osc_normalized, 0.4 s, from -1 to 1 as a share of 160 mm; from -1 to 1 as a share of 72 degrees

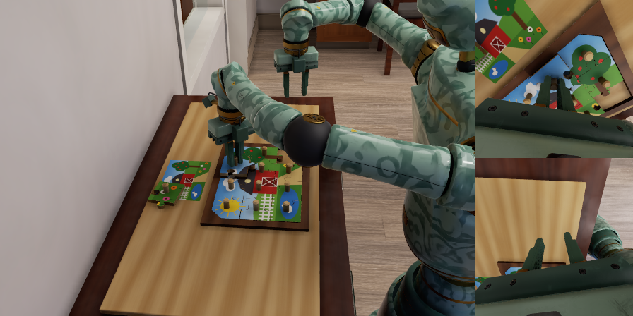R 435 -302 1027, -1 0 -100, -96 -26 1, 38. L 570 -38 973, 1 0 -100, -80 -60 0, 13. Base. Camera 399 927 1655, 14 -81 -57, -99 -14 -5

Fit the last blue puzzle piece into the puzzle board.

[0.000, 0.000, 0.000, 0.000, 0.000, 0.000, 0.30, 0.001, 0.005, -0.029, 0.000, 0.000, 0.000, 1.00, 0.000, 0.000, 0.000]
